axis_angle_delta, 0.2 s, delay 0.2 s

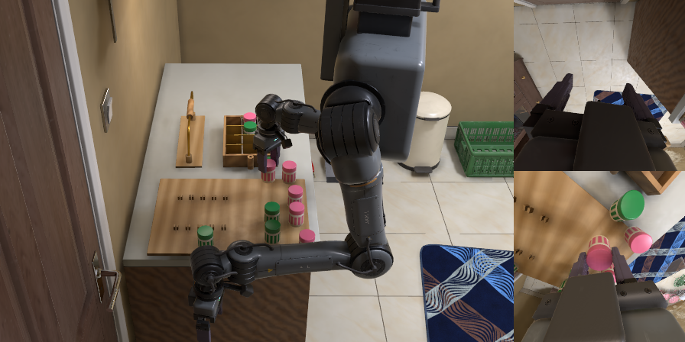R 299 -308 972, 0 0 -100, -52 -85 0, 45. L 310 344 972, 0 0 -100, 0 -100 0, 94. Base. Camera -6 1328 2253, 16 -77 -62, -98 -21 1

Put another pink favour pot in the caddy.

right position: 4.6 -6.7 3.4; rotation: 0.64 0.63 -0.43 0.2; gripper: 4.1
left position: 0.0 0.0 0.0
base: 0.0 0.0 0.0
